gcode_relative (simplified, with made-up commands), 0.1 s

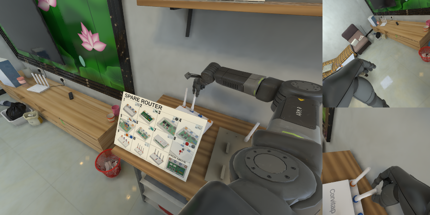R 441 -643 178, 2 -2 -100, 77 -64 3, 6, tips 9 32 125, 22 60 126, 6 45 70, -10 41 61, -22 41 55. L 296 417 426, 0 0 -100, -98 -17 0, 96, tips 15 12 123, 21 -106 124, 4 -106 125, -13 -107 122, -28 -104 102. Base. Head -39 40. Camera 66 -55 640, 58 -48 -66, -63 -77 1

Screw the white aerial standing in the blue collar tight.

T1 G91 G1 X0.0 Y0.0 Z0.0 A0.0 B0.0 C0.0 S0.0
T1 M100 (thumb) 1.8 1.9 -0.6
T1 M100 (index) -0.9 -1.6 -0.6
